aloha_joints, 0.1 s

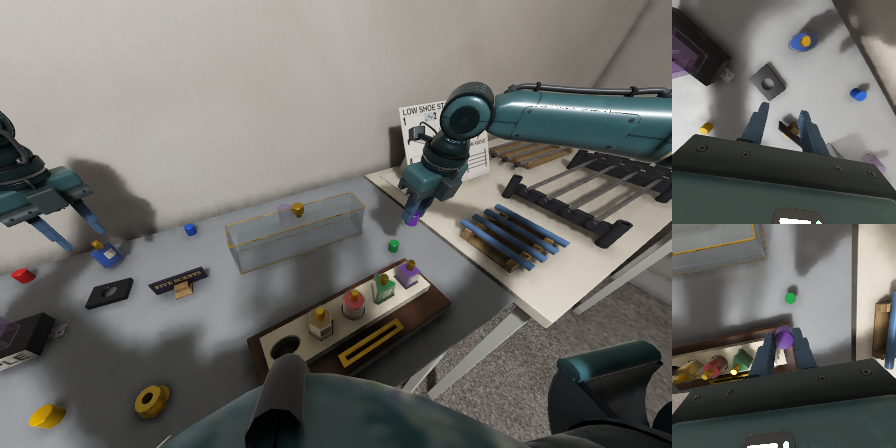R joints 116 58 -108 113 99 -81 33, 445 -243 168, 16 6 -99, 34 -94 0, 25. L joints 104 59 -100 75 -83 94 -113, 515 419 154, -1 -1 -100, 77 -64 0, 41. Torso joints 412. Base. Camera 112 -15 460, 74 -14 -66, -18 -98 0
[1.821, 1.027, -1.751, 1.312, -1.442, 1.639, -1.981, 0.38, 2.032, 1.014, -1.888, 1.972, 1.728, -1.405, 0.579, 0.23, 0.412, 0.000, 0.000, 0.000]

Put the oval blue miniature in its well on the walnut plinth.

[1.757, 0.910, -1.750, 1.006, -1.450, 1.606, -2.171, 0.38, 2.031, 1.014, -1.888, 1.971, 1.728, -1.405, 0.578, 0.00, 0.412, 0.000, 0.000, 0.000]
